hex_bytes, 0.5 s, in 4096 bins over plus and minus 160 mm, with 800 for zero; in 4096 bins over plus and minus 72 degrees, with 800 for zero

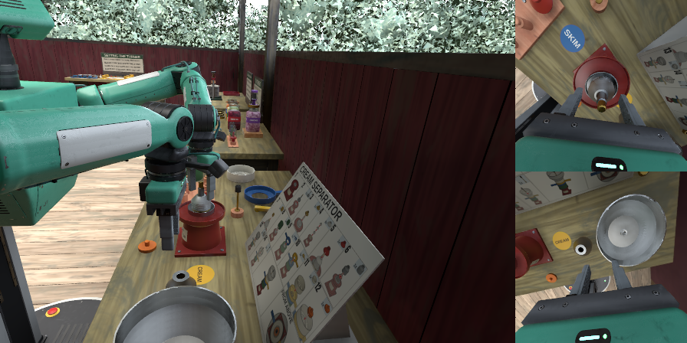R -143 326 482, 0 100 -1, 6 -1 -100, 41. L -139 376 784, 0 100 0, 75 0 -66, 70. Base. Camera 537, 2 37 93, 100 -6 0

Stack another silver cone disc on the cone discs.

800800800800800800A0ABE556A7E18008008005D5800800800
